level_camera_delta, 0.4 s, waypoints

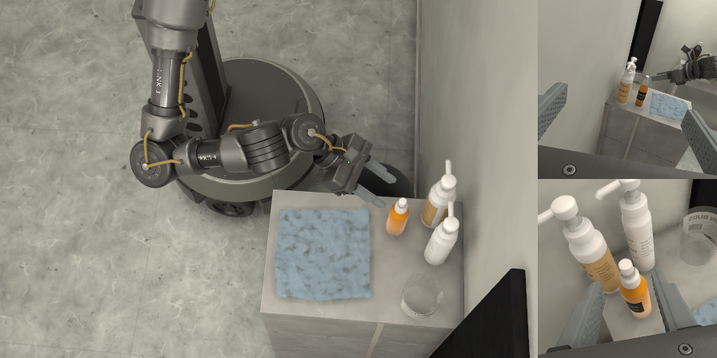R 141 1228 511, 75 56 -34, -41 0 -91, 46. L 219 1043 1040, 15 13 -98, -99 1 -15, 110. Camera 1404, -6 91 40, 100 7 0

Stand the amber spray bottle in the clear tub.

R527535488500500500500 L500500500
